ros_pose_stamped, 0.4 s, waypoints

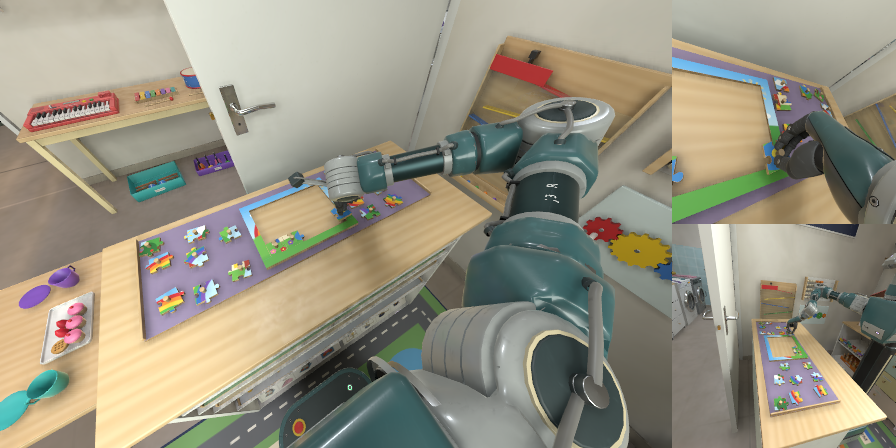R 477 -283 64, -1 1 -100, 78 -63 -1, 4, tips 15 38 125, 24 58 126, 6 56 125, -10 41 61, -22 40 55. Base. Camera 117 -44 540, 53 -33 -78, -53 -85 0
pose: {position: {x: 0.4765, y: -0.2826, z: 0.0641}, orientation: {x: -0.902, y: -0.432, z: 0.002, w: 0.004}}
gripper: {position: 0.0038}
thumb: {thumb_x: 0.0147, thumb_y: 0.0380, thumb_z: 0.1246}
index: {index_x: 0.0235, index_y: 0.0580, index_z: 0.1257}
middle: {middle_x: 0.0057, middle_y: 0.0557, middle_z: 0.1255}
ring: {ring_x: -0.0095, ring_y: 0.0409, ring_z: 0.0609}
little: {little_x: -0.0215, little_y: 0.0402, little_z: 0.0548}
base: {forward: 0.0000, left: 0.0000, turn_left: 0.000}

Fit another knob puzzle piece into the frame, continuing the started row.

pose: {position: {x: 0.4834, y: -0.1948, z: 0.0640}, orientation: {x: -0.922, y: -0.386, z: 0.006, w: 0.004}}
gripper: {position: 0.0000}
thumb: {thumb_x: 0.0155, thumb_y: 0.0427, thumb_z: 0.1232}
index: {index_x: 0.0236, index_y: 0.0553, index_z: 0.1251}
middle: {middle_x: 0.0066, middle_y: 0.0547, middle_z: 0.1248}
ring: {ring_x: -0.0095, ring_y: 0.0410, ring_z: 0.0608}
little: {little_x: -0.0213, little_y: 0.0397, little_z: 0.0555}
